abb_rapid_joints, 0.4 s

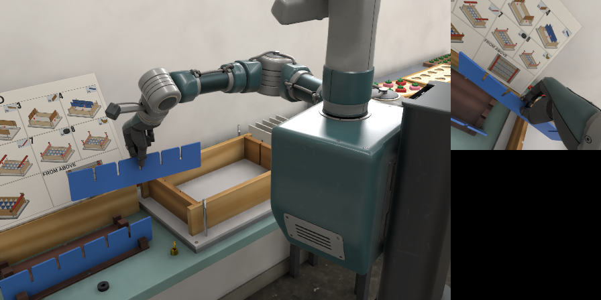R joints 92 23 -85 104 56 -95 89, 556 31 167, -1 1 -100, 98 -18 -2, 0, tips 14 39 124, 19 54 124, 5 53 125, -10 40 66, -21 39 59. Torso joints 647. Base. Camera -253 630 660, 60 -67 -43, -76 -65 -3
MoveAbsJ [91.7,22.5,-85.3,103.6,56.3,-94.6,89.0], vmax, fine, tool0;
g_MoveTo 0.0;
Set_thumb [14.4,39.4,123.6];
Set_index [18.7,53.7,124.0];
Set_middle [4.9,53.1,124.7];
Set_ring [-9.9,40.1,65.7];
Set_little [-21.5,39.2,59.3];
Set_torso [647.4];
Set_base [0.0,0.0,0.0];

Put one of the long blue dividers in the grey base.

MoveAbsJ [89.8,39.4,-83.2,113.2,56.5,-91.6,82.1], vmax, fine, tool0;
Set_thumb [15.4,51.7,118.9];
Set_index [19.1,46.5,121.2];
Set_middle [4.9,48.8,123.0];
Set_ring [-10.0,40.1,66.1];
Set_little [-21.0,39.3,59.8];
